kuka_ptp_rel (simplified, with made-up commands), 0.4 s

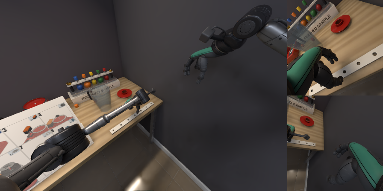R joints 86 61 -58 110 77 -84 31, 497 -218 367, -1 1 -100, 97 26 -1, 63, tips 15 7 125, 24 85 125, 6 85 125, -10 40 66, -22 39 59. L joints 53 10 -60 74 9 -97 91, 569 65 68, 1 -1 -100, -72 -69 0, 47, tips 15 -16 124, 24 -78 126, 6 -78 125, -10 -40 66, -22 -39 60. Torso joints 322. Base. Head 0 36. Camera 111 0 570, 78 0 -63, 0 -100 0

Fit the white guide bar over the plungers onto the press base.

R: GRIP(62.9)
L: PTP_REL {A1 -2.15, A2 -1.21, A3 -0.96, A4 -4.47, A5 -1.79, A6 4.69, A7 1.38}
L: GRIP(46.6)
